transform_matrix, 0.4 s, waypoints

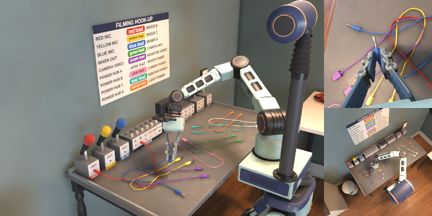R 423 193 104, -21 46 -86, 92 40 0, 13. Base. Camera -361 1251 899, 57 -73 -39, -79 -61 -3
matrix: -0.345 0.915 -0.207 0.423 0.789 0.403 0.464 0.193 0.508 -0.003 -0.861 0.104; gripper: 0.013
base: 0.000 0.000 0.000

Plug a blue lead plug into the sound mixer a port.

matrix: 0.137 0.988 0.075 0.482 0.850 -0.156 0.503 0.170 0.509 -0.006 -0.861 0.107; gripper: 0.000
